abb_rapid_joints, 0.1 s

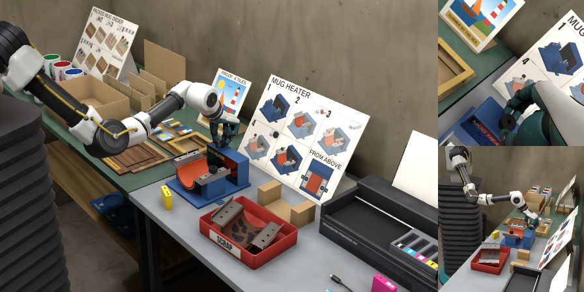R joints 22 31 79 28 -65 1, 541 -460 119, 0 0 -100, 99 -11 0, 19, tips 15 31 123, 24 65 125, 6 64 124, -9 40 60, -20 39 55. Torso joints 440. Base. Camera -769 -1297 952, 74 48 -48, 54 -84 0
MoveAbsJ [21.6,30.9,78.8,28.4,-64.9,0.6], vmax, fine, tool0;
g_MoveTo 18.9;
Set_thumb [15.2,30.6,123.4];
Set_index [23.7,65.4,125.2];
Set_middle [5.7,63.7,124.1];
Set_ring [-9.4,40.0,59.9];
Set_little [-20.4,39.0,54.5];
Set_torso [439.5];
Set_base [0.0,0.0,0.0];

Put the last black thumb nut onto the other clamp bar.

MoveAbsJ [21.7,32.2,79.9,31.8,-66.1,-2.5], vmax, fine, tool0;
g_MoveTo 3.9;
Set_thumb [16.7,48.1,117.0];
Set_index [22.0,54.5,122.1];
Set_middle [5.5,55.6,120.9];
Set_ring [-9.5,40.1,58.4];
Set_little [-20.4,39.1,53.1];
Set_base [0.0,0.1,0.0];
